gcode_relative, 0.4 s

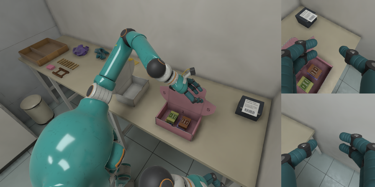R 522 -194 346, 77 0 -64, 1 -100 0, 40, tips 0 -29 145, 12 28 146, -12 28 147. L 521 191 351, 76 0 -64, 0 -100 0, 39, tips 0 29 145, 12 -27 147, -12 -28 146. Base. Camera 349 -283 855, -11 69 -71, 99 7 -10

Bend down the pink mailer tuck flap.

T1 G91 G1 X0.0 Y0.0 Z0.0 A0.0 B0.0 C0.0 S39.7
T2 G91 G1 X0.0 Y0.0 Z0.0 A0.0 B0.0 C0.0 S39.7
M100 (base) -0.3 0.0 3.0
